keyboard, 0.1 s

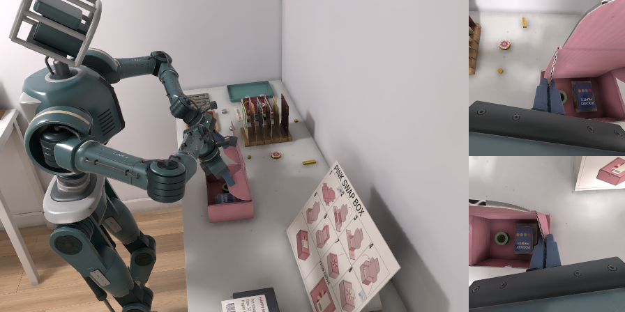R -61 859 1123, 43 90 10, 31 -4 -95, 2. L -81 862 1349, 69 72 -7, -14 4 -99, 2. Base. Camera 1027, -3 56 83, 100 6 0

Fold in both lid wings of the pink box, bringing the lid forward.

R> a4 f2 w2 i1 e3 l2 x1 L> a3 f3 s4 k1 q4 l2 x2
